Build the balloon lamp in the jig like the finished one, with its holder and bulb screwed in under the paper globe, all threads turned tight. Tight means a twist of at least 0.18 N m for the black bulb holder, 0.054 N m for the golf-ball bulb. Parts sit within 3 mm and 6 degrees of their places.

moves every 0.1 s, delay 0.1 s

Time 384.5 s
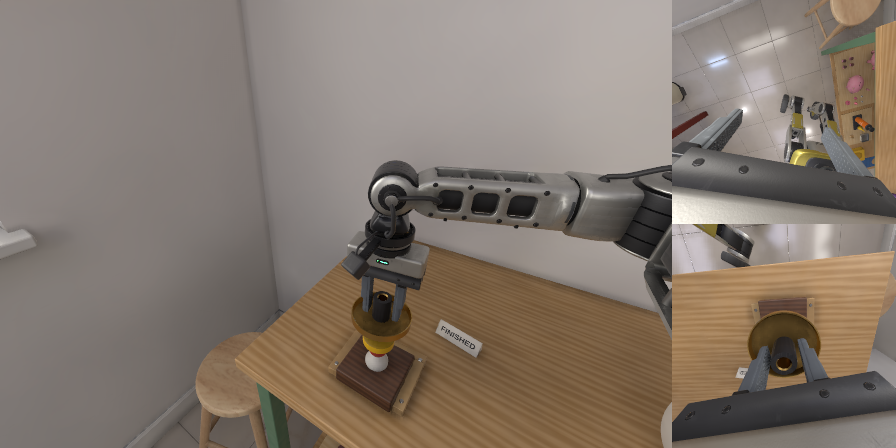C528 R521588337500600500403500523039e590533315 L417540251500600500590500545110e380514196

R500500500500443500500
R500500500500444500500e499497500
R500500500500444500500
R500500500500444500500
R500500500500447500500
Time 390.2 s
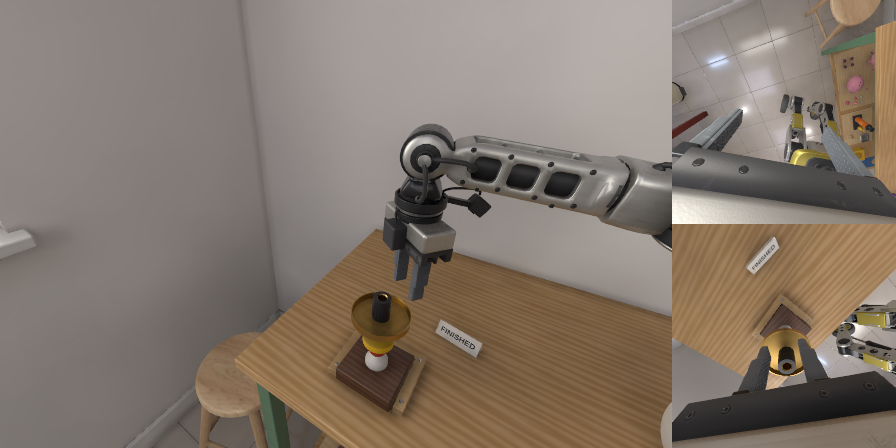C528 R537576340500600500531500405039e602531306 L417541251500600500590500545110e380514196

R552499509
R545498508500498500500
R534499506500498499500
R519499503
hold
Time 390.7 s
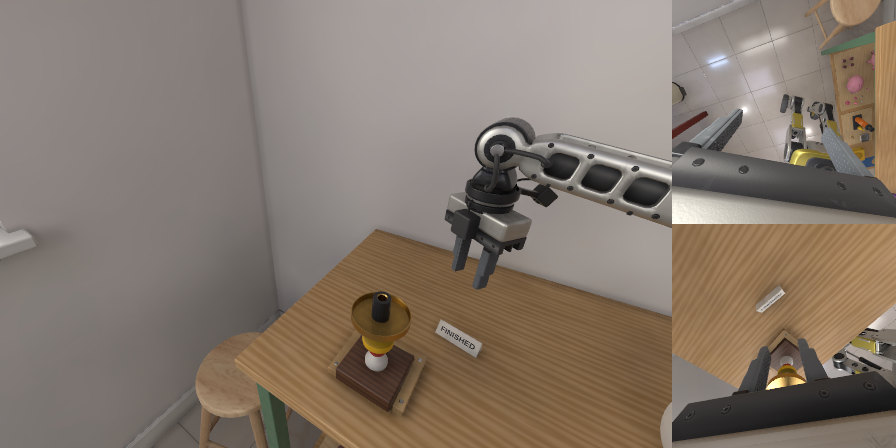C528 R560575345500600500535500406039e611533295 L417541251500600500590500545110e380514196

R500500500500500500500
hold
B500500499
B500500492
B500500479
R501500500 B500500465
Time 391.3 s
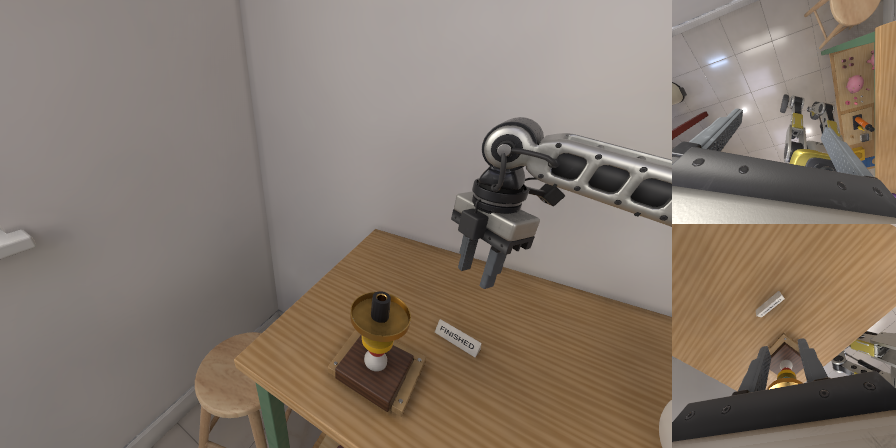C528 R560575345500600500535500406039e613533294 L417541251500600500590500544110e380514197

L501500501 B500500452
R501500500 B500500441
B500500432
R501500500 B500500428
B500500427
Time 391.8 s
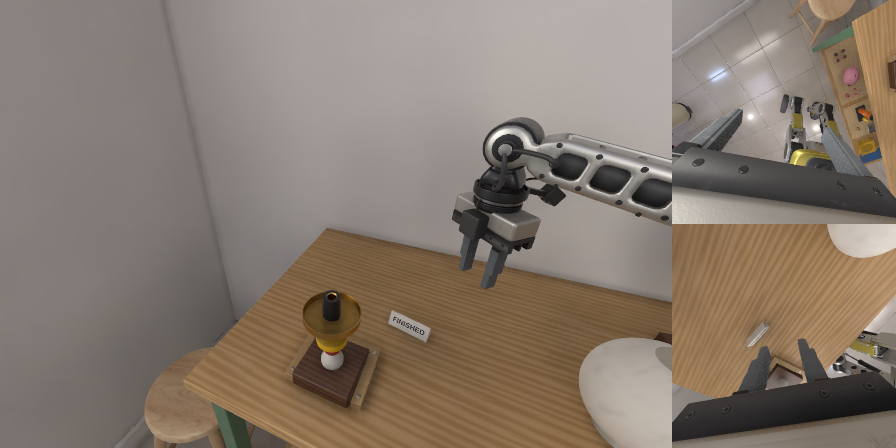C528 R561575345500600500535500406039e614533292 L418541251500600500590500545110e380514200

B500500429
B500500433
B500500441
B500500452
R499500500 B500500466
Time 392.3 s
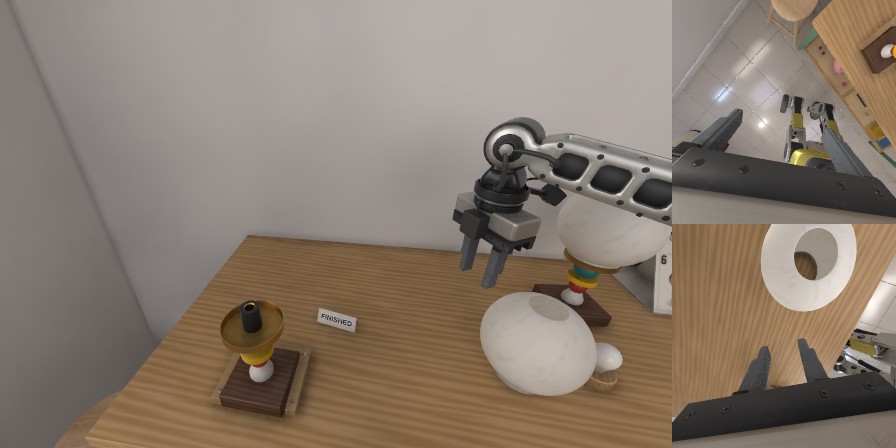C528 R561575344500600500535500406039e613533293 L418541251500600500590500545110e380514198

B500500480
R498500500
L499500499
hold
hold
